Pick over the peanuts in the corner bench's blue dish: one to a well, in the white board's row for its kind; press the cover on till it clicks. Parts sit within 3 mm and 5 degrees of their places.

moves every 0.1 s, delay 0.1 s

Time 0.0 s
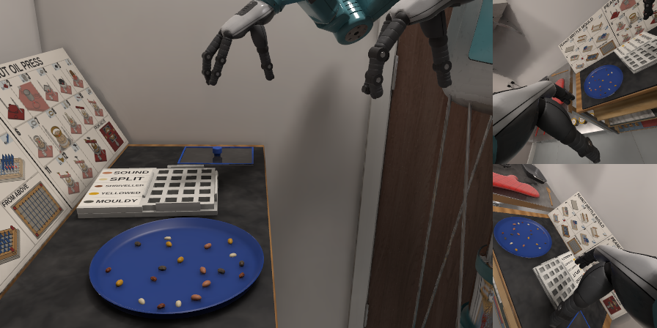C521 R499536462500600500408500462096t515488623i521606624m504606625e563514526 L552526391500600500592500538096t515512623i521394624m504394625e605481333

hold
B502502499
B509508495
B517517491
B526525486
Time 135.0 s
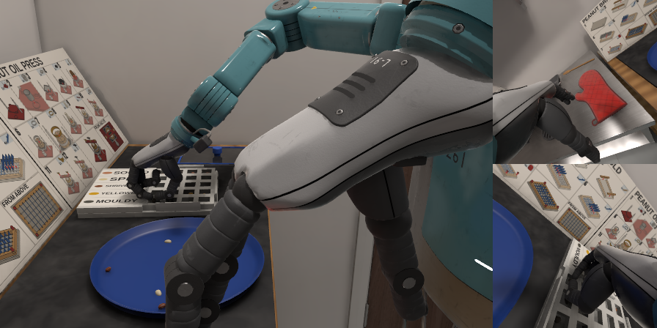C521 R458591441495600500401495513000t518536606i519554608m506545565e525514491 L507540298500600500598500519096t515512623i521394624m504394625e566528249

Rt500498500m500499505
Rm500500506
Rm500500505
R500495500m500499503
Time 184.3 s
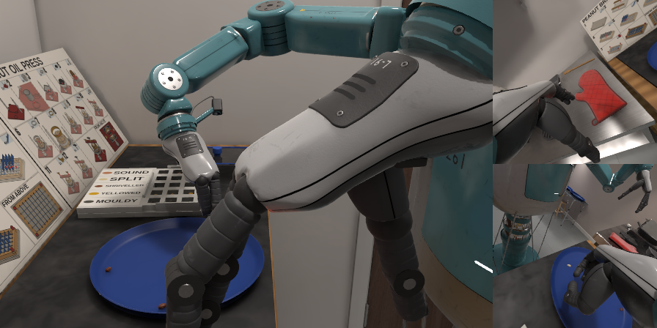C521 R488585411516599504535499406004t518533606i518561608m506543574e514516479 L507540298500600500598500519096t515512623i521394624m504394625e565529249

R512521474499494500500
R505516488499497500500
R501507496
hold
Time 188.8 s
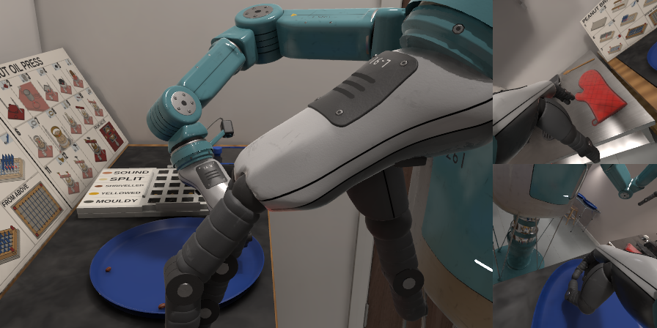C521 R496590400515599506547498412000t517536606i519554608m507544567e509518472 L507540298500600500598500519096t515512623i521394624m504394625e566528249

R499497520
R498499527
R498500533
R498500539e516498522
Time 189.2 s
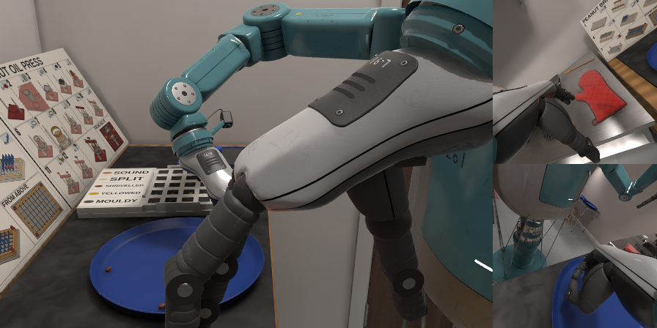C521 R496589410515599506547498412000t517536606i519554608m507544567e513517478 L507540298500600500598500519096t515512623i521394624m504394625e566528249

R498500543e517497521
R497500544e519499521
R497500544e517500518
R497501545
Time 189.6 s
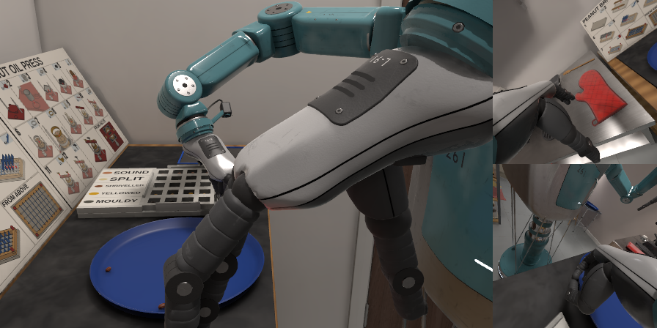C521 R495589428515599506547498412000t517536606i519554608m507544567e521517487 L507540298500600500598500519096t515512623i521394624m504394625e566528249

R497500545
R497500545
R498500545
R497500544
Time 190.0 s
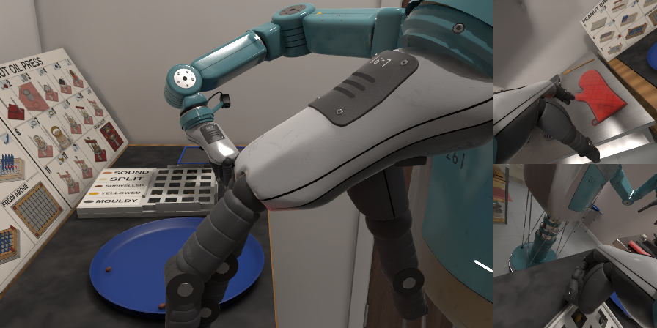C521 R494589447515599506547498412000t517536606i519554608m507544567e529518495 L507540298500600500598500519096t515512623i521394624m504394625e566528249

R495500543
R486500538e497498498
R477500531m500500499
R469500517
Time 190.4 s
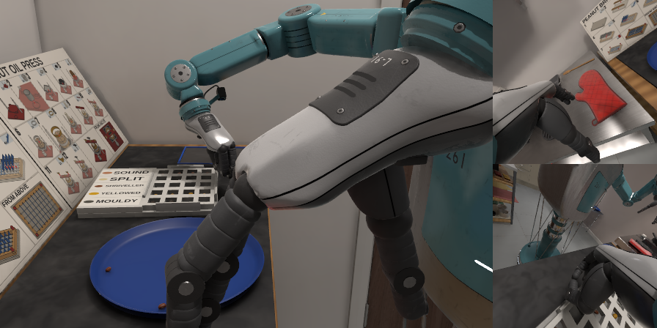C521 R490588464515599506547498412000t517536606i519554608m507544567e532518497 L507540298500600500598500519096t515512623i521394624m504394625e566528249

R467501505
R470501499
R476500498
R483501499
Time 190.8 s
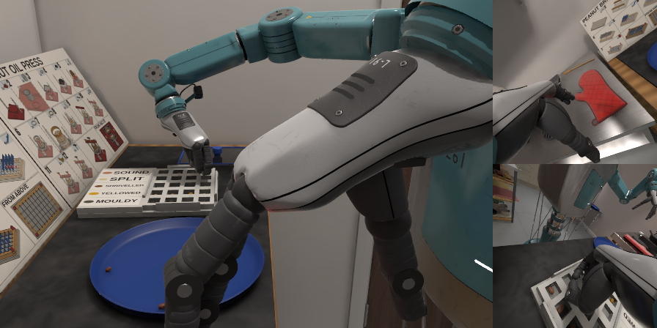C521 R478589467516599506547498412000t517536606i519554608m507544566e522520488 L507540298500600500598500519096t515512623i521394624m504394625e566528249

R490502499t501503499
R495501499m500500501
hold
hold
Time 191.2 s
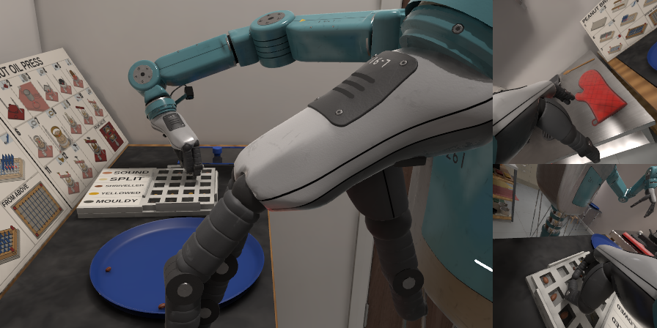C521 R474589467515599506547498412000t518536607i519554608m507544567e517521483 L507540298500600500598500519096t515512623i521394624m504394625e566528249

hold
R500505501
R500509501t500502499i500498499
R500507500t500501500i500499500
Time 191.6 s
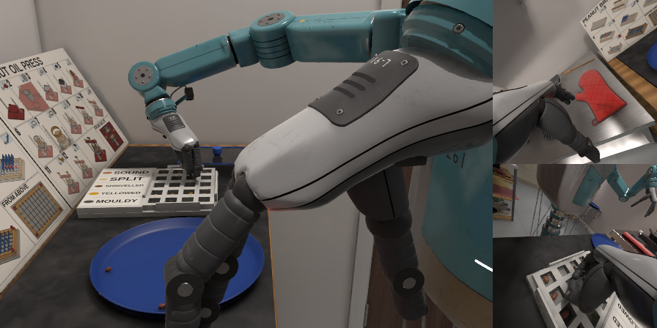C521 R474590467515599506547498412000t518536607i519554608m507544567e517522483 L507540298500600500598500519096t515512623i521394624m504394625e566528249

Rt500499500i500501500
Rt500498500i500502500
Rt500497500i500503500
Rt500497500i500503500
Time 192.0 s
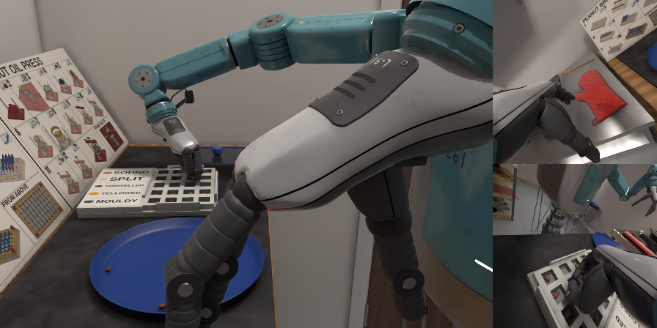C521 R474591467515599506547498412000t518535606i519555608m507544567e517523483 L507540298500600500598500519096t515512623i521394624m504394625e566528249

Rt500496500i499503500
Rt500496501
R500499500
R500494500
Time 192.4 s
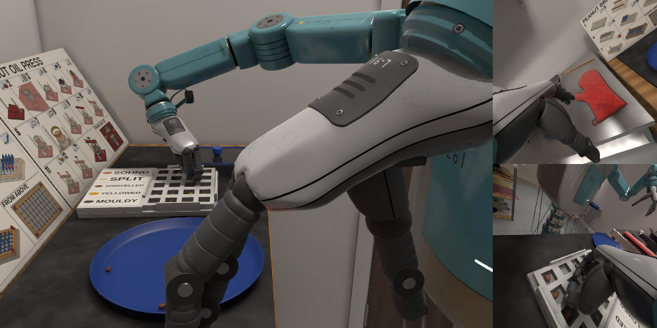C521 R474591467515599506547498412005t518531606i518558608m507544567e517523483 L507540298500600500598500519096t515512623i521394624m504394625e566528249

R500489499t500498500i500504500m500500501
R500487492500505500500t500501499m500500502
R500487482500513500500m500501503e509489511
R500490465499524502500m500500505e517488519
